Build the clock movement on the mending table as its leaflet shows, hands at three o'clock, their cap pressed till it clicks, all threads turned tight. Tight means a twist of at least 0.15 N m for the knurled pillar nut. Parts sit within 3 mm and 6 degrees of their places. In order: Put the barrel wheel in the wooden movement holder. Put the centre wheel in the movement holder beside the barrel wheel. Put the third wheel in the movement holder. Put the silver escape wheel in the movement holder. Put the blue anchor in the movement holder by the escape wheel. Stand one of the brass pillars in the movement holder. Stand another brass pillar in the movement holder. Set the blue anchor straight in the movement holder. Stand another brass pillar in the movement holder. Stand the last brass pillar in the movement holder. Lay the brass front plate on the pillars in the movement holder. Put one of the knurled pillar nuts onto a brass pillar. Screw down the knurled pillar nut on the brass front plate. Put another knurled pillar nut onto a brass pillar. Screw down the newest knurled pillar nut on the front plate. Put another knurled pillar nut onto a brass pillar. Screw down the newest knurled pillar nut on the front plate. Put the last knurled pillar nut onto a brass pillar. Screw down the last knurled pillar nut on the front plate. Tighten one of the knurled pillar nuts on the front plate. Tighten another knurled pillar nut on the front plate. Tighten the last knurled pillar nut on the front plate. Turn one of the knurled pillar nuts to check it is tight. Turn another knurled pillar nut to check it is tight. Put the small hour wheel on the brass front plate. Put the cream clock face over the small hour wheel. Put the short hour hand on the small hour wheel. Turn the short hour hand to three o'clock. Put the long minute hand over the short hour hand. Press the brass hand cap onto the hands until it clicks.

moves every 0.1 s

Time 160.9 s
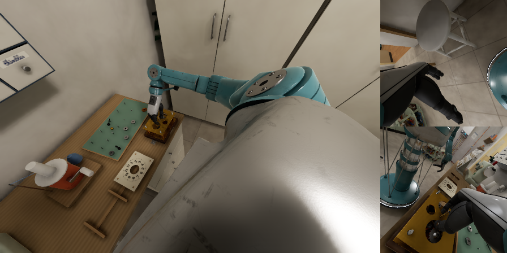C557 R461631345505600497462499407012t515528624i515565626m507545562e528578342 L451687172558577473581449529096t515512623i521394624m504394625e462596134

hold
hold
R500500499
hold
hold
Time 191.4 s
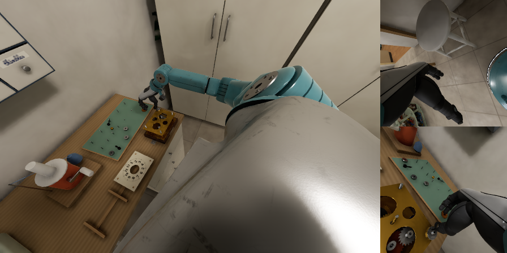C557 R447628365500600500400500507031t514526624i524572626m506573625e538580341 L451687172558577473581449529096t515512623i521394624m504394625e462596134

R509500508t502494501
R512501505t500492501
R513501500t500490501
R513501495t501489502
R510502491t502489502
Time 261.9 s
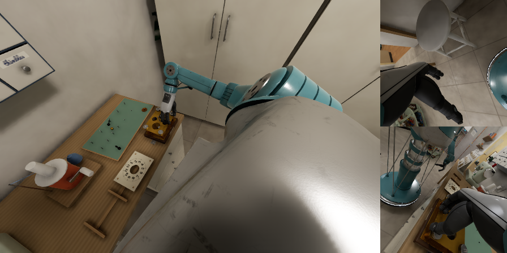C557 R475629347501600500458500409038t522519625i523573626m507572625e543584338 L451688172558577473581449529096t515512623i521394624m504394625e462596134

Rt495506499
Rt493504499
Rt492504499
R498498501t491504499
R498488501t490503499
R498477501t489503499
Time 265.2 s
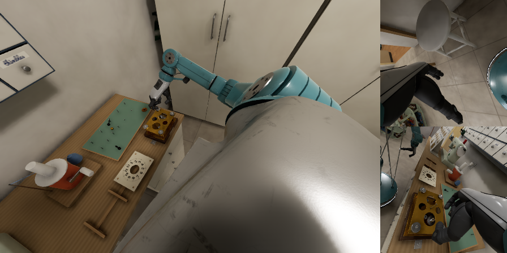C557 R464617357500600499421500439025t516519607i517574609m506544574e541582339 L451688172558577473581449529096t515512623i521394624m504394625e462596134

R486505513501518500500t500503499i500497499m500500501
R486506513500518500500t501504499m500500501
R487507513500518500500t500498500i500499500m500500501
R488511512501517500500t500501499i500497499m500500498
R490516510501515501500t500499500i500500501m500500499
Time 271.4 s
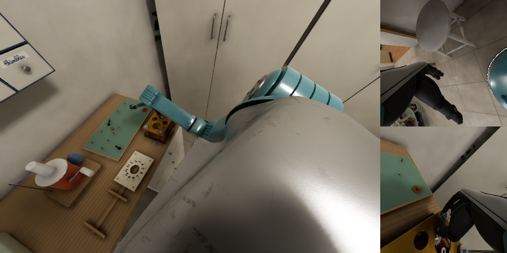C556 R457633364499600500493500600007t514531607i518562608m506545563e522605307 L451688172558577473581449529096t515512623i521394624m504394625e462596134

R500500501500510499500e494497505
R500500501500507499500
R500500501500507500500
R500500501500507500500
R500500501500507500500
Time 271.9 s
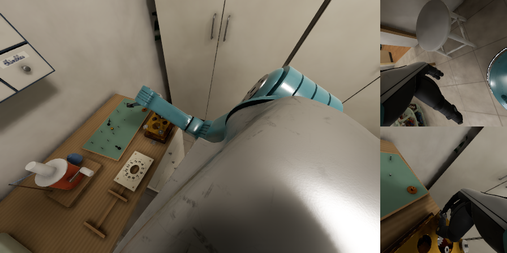C557 R457633364499600500508500600007t514531607i518562608m506545563e519605308 L451687172558577473581449529096t515512623i521394624m504394625e462596134

R500501501500507500500
R500501501499507499500
R500500501499507499500
R500500501500507499500
R500501501500508500500t508519489
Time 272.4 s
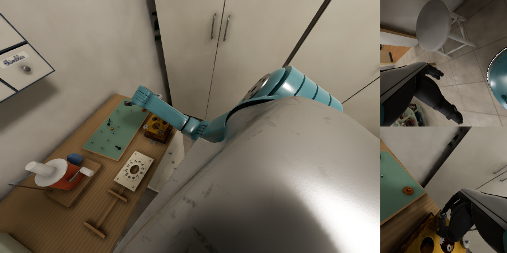C557 R457632364500600500519500598007t514531607i518562608m506545563e516604307 L451687172558577473581449529096t515512623i521394624m504394625e462596134

R500501501500508500500
R500501501500507500500
R499501501500507499500
R499501501500507499500
R499501501500507500500
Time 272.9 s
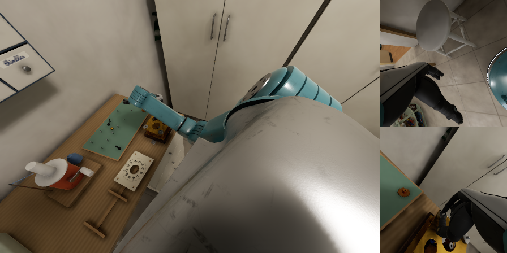C556 R457633364500600501529499596007t514531607i518562608m506545563e512603306 L451688172558577473581449529096t515512623i521394624m504394625e462596134

R500501501499508500500t509519490
R500501501499508499500
R499500500500498500500
Rt510520489i504482489
hold
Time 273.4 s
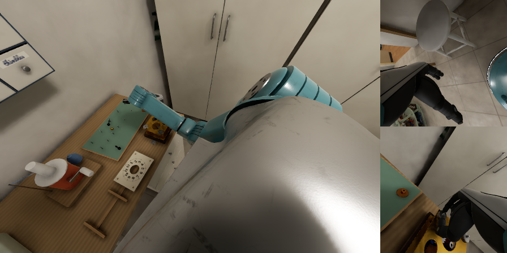C557 R457632364499600500532500595007t515530607i518562608m506545563e512603306 L451687172558577473581449529096t515512623i521394624m504394625e462596134

hold
hold
R498501501500505499500
R497501501500510499500
R497501502500513499500
R497501502500513499500
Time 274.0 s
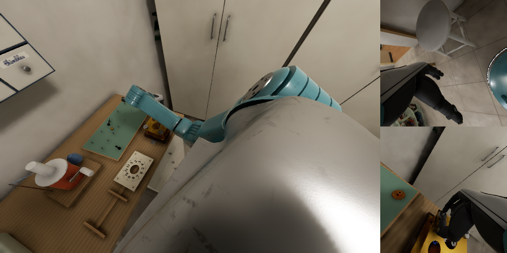C556 R457632364500600500544499590007t513530607i518562608m506545563e508602306 L451688172558577473581449529096t515512623i521394624m504394625e462596134

R497501501500510500500
R497501501500506500500
R498501501499505500500t513520489
R500501501500499500500
hold
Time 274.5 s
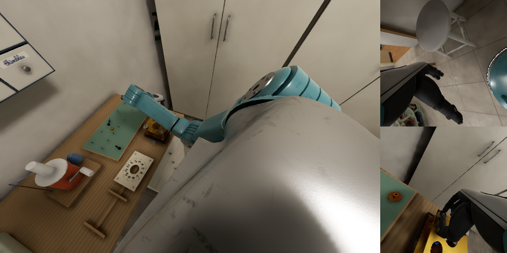C556 R457632364500600500550500587008t513530607i518562608m506545563e506601305 L451688172558577473581449529096t515512623i521394624m504394625e462596134

hold
hold
hold
R499501501500500500500
hold
hold
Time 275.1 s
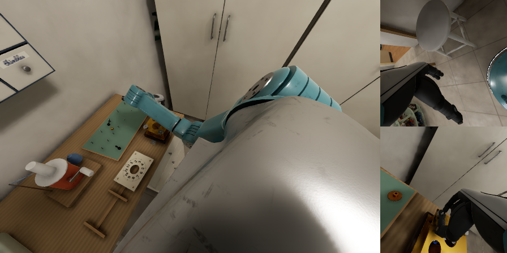C556 R458632363499600501548500588008t516530607i518561608m506545563e507602305 L451687172558577473581449529096t515512623i521394624m504394625e462596134

R498501501
Rt508519490i503485491
Rt504509496i501493496
Rt500499500i500500501
Ri500501500
Rt500498500i500502500
Rt500497500i500502499
Rt500495500i500504500
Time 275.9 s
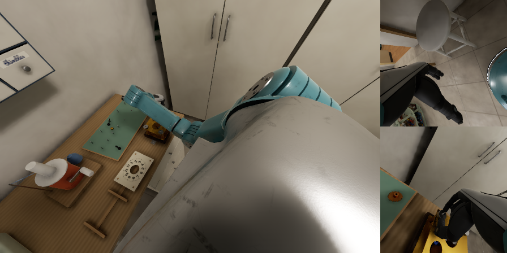C557 R458633363499600501548499588011t516528607i518564608m506545563e507602305 L451687172558577473581449529096t515512623i521394624m504394625e462596134

Rt500492499i499509499m500499505
R500500500t501496500i499507500m500498507
Rt501499499i499504499m500498508
Rm500500506
R500492500i500499500m500501504
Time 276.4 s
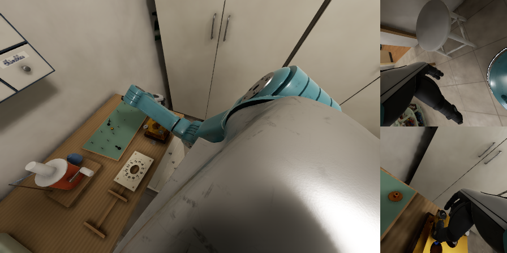C557 R457633363500600501548500588019t516523606i517571607m506542571e507602305 L451687172558577473581449529096t515512623i521394624m504394625e462596134

R499480500500499499500m500501503
R499476498500494500500
R500481495500488500500
R501488493500484500500
R501492492500482499500
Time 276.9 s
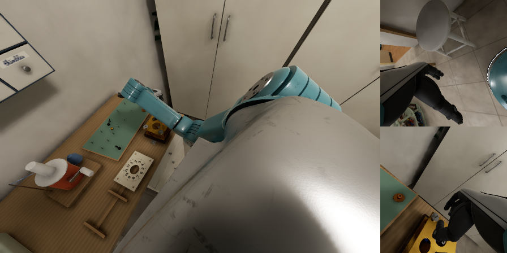C557 R457623362500600501535499594019t517523606i517570608m506543574e509602306 L451687172558577473581449529096t515512623i521394624m504394625e462596134

R501495491500481500500
R502497491499481500500
R502499491499481500500
R501499491500481500500
R501500491500481500500
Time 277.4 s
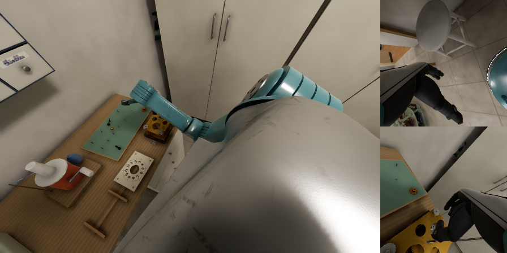C557 R458622357500600501500499600019t517523606i517570608m506543574e519605306 L451687172558577473581449529096t515512623i521394624m504394625e462596134

R502500492500481500500e522502505
R502500492500481500500
R502499491499481500500
R501499491499481500500
R501499491500481500500
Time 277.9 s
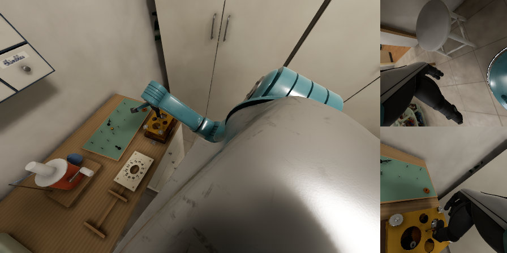C557 R459621352500600500465500594019t517523606i517570608m506543574e529606308 L451688172558577473581449529096t515512623i521394624m504394625e462596134

R502500491500481500500
R502500492500481500500
R502499492500481500500
R502500491499480500500
R502500491499481500500
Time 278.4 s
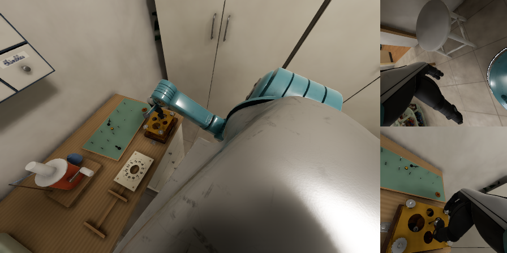C557 R460621347500600500435500576019t517523606i517570608m506543574e539605311 L451688172558577473581449529096t515512623i521394624m504394625e462596134

R501500492500481500500
R501499492500481501500
R502499491499481500500
R502499491499481500500
R501500491500481500500
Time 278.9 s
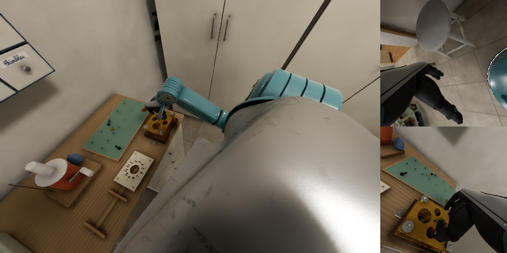C557 R461621343500600500413500548019t517523606i517570608m506543574e546602316 L451688172558577473581449529096t515512623i521394624m504394625e462596134

R501500491500481500500
R502500492500481500500
R502500492499481500500
R501500491499481500500
R501499491500481500500
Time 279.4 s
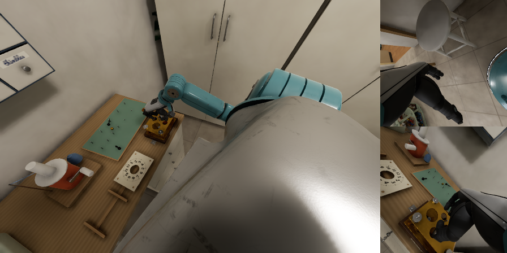C557 R462621338500600500401500515019t517523606i517570608m506543574e551597321 L451688172558577473581449529096t515512623i521394624m504394625e462596134

R502499492500481500500
R502500491500481500500
R501500491500481500500
R501500491499480500500
R501500492499480500500
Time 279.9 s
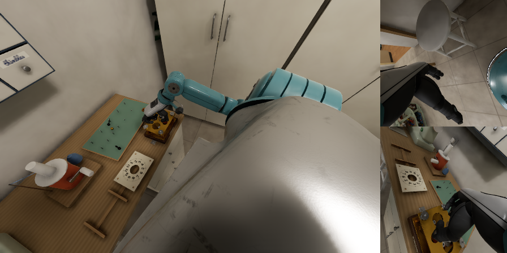C557 R462621333500600500402500480019t517523606i517570608m506543574e552593327 L451688172558577473581449529096t515512623i521394624m504394625e462596134

R502501491500481500500
R502503491500481500500
R502506492500482500500
R501509493500483500500
R501512494500488500500
